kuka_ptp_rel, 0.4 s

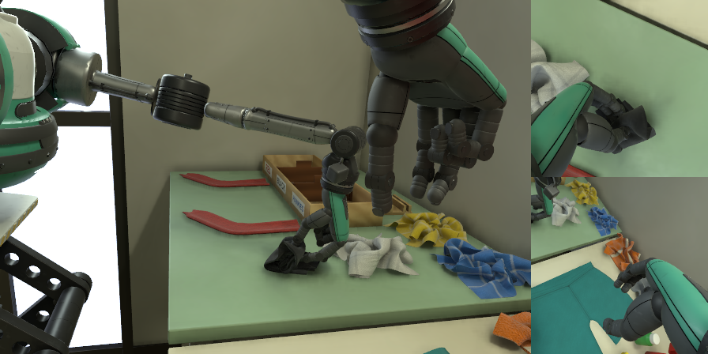R joints -4 103 23 101 112 -61 -12, 503 -380 278, -1 1 -100, 89 45 0, 49, tips 15 15 125, 23 79 126, 6 79 126, -10 40 66, -22 39 59. L joints 86 -6 -81 31 76 -94 9, 543 13 42, -65 35 -68, -60 31 74, 4, tips 16 -38 124, 22 -58 125, 6 -57 124, -10 -43 56, -22 -42 51. Torso joints 220. Base. Camera 312 -685 377, 22 94 -26, 98 -21 4

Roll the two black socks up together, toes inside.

R: PTP_REL {A1 -0.03, A2 0.09, A3 0.02, A4 0.06, A5 0.01, A6 0.04, A7 0.09}
L: PTP_REL {A1 -0.65, A2 4.55, A3 0.49, A4 8.37, A5 -0.89, A6 2.74, A7 3.92}
L: GRIP(0.0)
L: SET_thumb({thumb_x -1.9, thumb_y 8.9, thumb_z 5.2})
L: SET_index({index_x 1.0, index_y -5.1, index_z 2.1})
L: SET_middle({middle_x 0.4, middle_y -5.1, middle_z 2.5})
L: SET_ring({ring_x -0.4, ring_y 1.0, ring_z 2.3})
L: SET_little({little_x -0.5, little_y -0.4, little_z 1.7})
